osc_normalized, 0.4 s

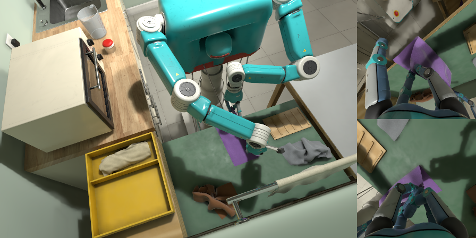R 523 24 850, -7 18 -98, 9 -98 -18, 0, tips 0 -1 117, -17 0 78, 0 10 123, 11 0 101. L 302 3 852, 22 -6 -97, -9 99 -8, 0, tips 0 3 125, 75 0 122, 0 -9 129, -76 0 122. Base. Camera 774 -262 1773, -48 0 -88, 25 96 -14

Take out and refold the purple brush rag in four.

[0.012, -0.202, -0.123, 0.008, -0.001, 0.000, 0.99, 0.000, -0.003, 0.007, 0.000, 0.000, 0.000, 0.000, 0.000, 0.000, 0.000, 0.000, 0.000, 0.014, -0.203, -0.124, 0.144, 0.016, 0.001, 1.00, 0.000, 0.000, 0.000, 0.000, 0.000, 0.000, 0.000, 0.000, 0.000, 0.000, 0.000, 0.000, 0.000, 0.000, 0.000]
